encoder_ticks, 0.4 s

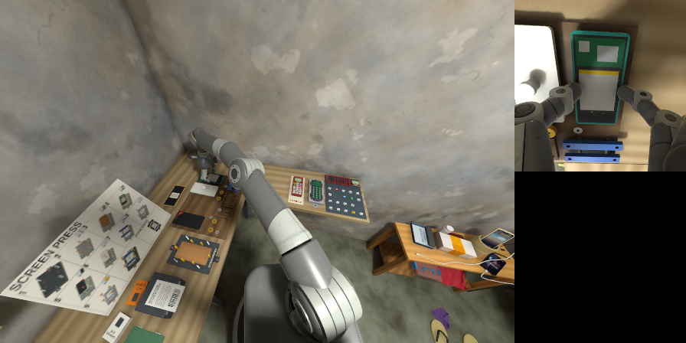R joints -23 78 31 32 -58 88 30, 720 403 43, 1 0 -100, 96 -28 1, 49, tips 0 -37 176, 30 124 157, 0 35 178, -30 125 157. Torso joints 764. Base. Camera 19 153 831, 67 -3 -74, -5 -100 0
1784,2940,2405,2411,1388,3049,2392,49,0,-37,176,30,124,157,0,35,178,-30,125,157,764,0,0,2048

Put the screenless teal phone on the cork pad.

1784,2941,2405,2411,1388,3047,2387,30,0,-24,172,30,117,163,0,16,173,-30,118,163,764,0,0,2048
